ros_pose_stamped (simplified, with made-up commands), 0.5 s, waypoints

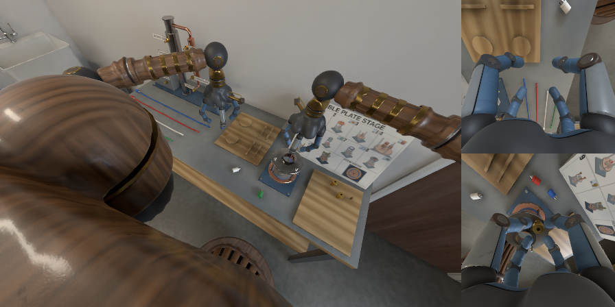R 616 94 1036, -1 0 -100, 5 -100 0, 42, tips 0 -31 179, 30 0 178, 0 30 178, -30 0 178. L 534 448 1048, 0 0 -100, -64 -76 0, 84, tips 0 52 179, 52 0 179, 0 -52 179, -52 0 179. Camera 94 47 1610, 45 35 -82, 61 -79 0
right_pose: {position: {x: 0.6158, y: 0.0938, z: 1.0360}, orientation: {x: -1.000, y: -0.024, z: 0.003, w: 0.001}}
right_gripper: {position: 0.0418}
right_thumb: {thumb_x: 0.0000, thumb_y: -0.0309, thumb_z: 0.1789}
right_index: {index_x: 0.0301, index_y: -0.0002, index_z: 0.1784}
right_middle: {middle_x: 0.0001, middle_y: 0.0305, middle_z: 0.1783}
right_ring: {ring_x: -0.0304, ring_y: 0.0001, ring_z: 0.1785}
left_pose: {position: {x: 0.5340, y: 0.4485, z: 1.0482}, orientation: {x: 0.939, y: -0.343, z: 0.000, w: 0.002}}
left_gripper: {position: 0.0840}
left_thumb: {thumb_x: 0.0000, thumb_y: 0.0518, thumb_z: 0.1790}
left_index: {index_x: 0.0518, index_y: -0.0001, index_z: 0.1794}
left_middle: {middle_x: -0.0001, middle_y: -0.0518, middle_z: 0.1789}
left_ring: {ring_x: -0.0515, ring_y: -0.0004, ring_z: 0.1788}

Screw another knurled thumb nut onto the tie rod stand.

right_pose: {position: {x: 0.6187, y: 0.0351, z: 1.0558}, orientation: {x: -0.969, y: -0.245, z: 0.001, w: -0.001}}
right_gripper: {position: 0.0467}
right_thumb: {thumb_x: 0.0000, thumb_y: -0.0324, thumb_z: 0.1788}
right_index: {index_x: 0.0322, index_y: -0.0002, index_z: 0.1785}
right_middle: {middle_x: 0.0001, middle_y: 0.0327, middle_z: 0.1784}
right_ring: {ring_x: -0.0327, ring_y: 0.0001, ring_z: 0.1785}
left_pose: {position: {x: 0.5337, y: 0.4486, z: 1.0483}, orientation: {x: 0.939, y: -0.343, z: 0.000, w: 0.002}}
left_gripper: {position: 0.0843}
left_index: {index_x: 0.0519, index_y: -0.0002, index_z: 0.1794}
left_middle: {middle_x: -0.0001, middle_y: -0.0524, middle_z: 0.1787}
left_ring: {ring_x: -0.0516, ring_y: -0.0004, ring_z: 0.1788}
